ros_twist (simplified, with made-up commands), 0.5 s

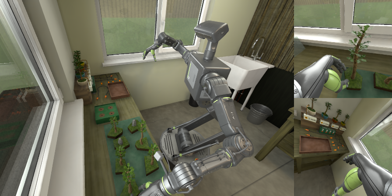R 384 -355 294, 0 1 -100, 90 -43 0, 96, tips 15 -12 123, 21 106 124, 4 106 125, -13 107 122, -28 104 102. L 459 632 83, 44 -37 -82, -64 -77 0, 26, tips 15 -26 124, 23 -67 125, 6 -67 125, -10 -40 66, -22 -39 59. Base. Camera 443 850 707, -3 -82 -58, -100 2 3

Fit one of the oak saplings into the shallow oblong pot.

right_twist: {linear: {x: 0.001, y: 0.000, z: 0.000}, angular: {x: 0.00, y: 0.00, z: 0.00}}
right_gripper: {position: 0.096}
right_thumb: {thumb_x: 0.000, thumb_y: 0.000, thumb_z: 0.000}
right_index: {index_x: 0.000, index_y: 0.000, index_z: 0.000}
right_middle: {middle_x: 0.000, middle_y: 0.000, middle_z: 0.000}
right_ring: {ring_x: 0.000, ring_y: 0.000, ring_z: 0.000}
right_little: {little_x: 0.000, little_y: 0.000, little_z: 0.000}
left_twist: {linear: {x: 0.051, y: -0.045, z: -0.030}, angular: {x: -0.01, y: -0.01, z: 0.00}}
left_gripper: {position: 0.027}
left_thumb: {thumb_x: 0.000, thumb_y: 0.000, thumb_z: 0.000}
left_index: {index_x: 0.000, index_y: 0.000, index_z: 0.000}
left_middle: {middle_x: 0.000, middle_y: 0.000, middle_z: 0.000}
left_ring: {ring_x: 0.000, ring_y: 0.000, ring_z: 0.000}
left_little: {little_x: 0.000, little_y: 0.000, little_z: 0.000}
cmd_vel: {linear: {x: 0.000, y: 0.000}, angular: {z: 0.000}}
